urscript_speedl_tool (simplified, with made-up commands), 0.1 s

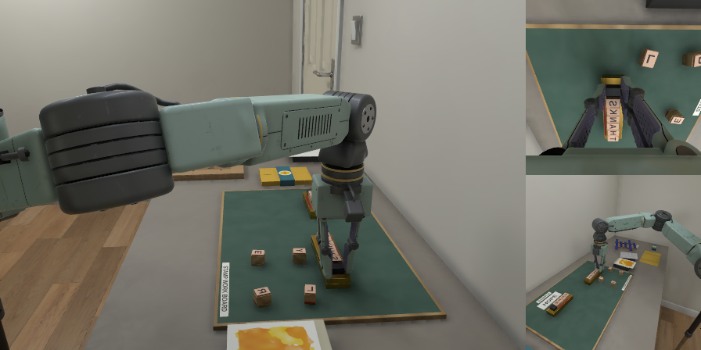R 119 377 603, 0 100 0, -100 0 -7, 23. Base. Camera 1226, 0 35 94, 100 1 0

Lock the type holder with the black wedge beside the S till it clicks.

speedl(in_tool([0.004, 0.000, 0.000, 0.03, -0.02, 0.00]), a=5)
rq_move(184)
set_base([0.000, 0.000, 0.00])
